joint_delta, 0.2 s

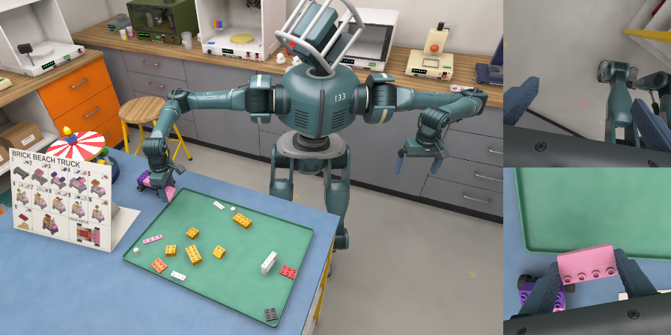R joints 114 102 -114 102 -95 90 -85, 314 -547 78, 1 0 -100, 100 -7 1, 62. L joints 134 96 -120 144 -82 102 -130, 249 328 148, 0 1 -100, 0 -100 -1, 110. Torso joints 385. Base. Camera 1116 -137 906, -75 -9 -66, -8 100 -5

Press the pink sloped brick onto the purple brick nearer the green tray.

R499568548510487549528490 L500500500500499500500500
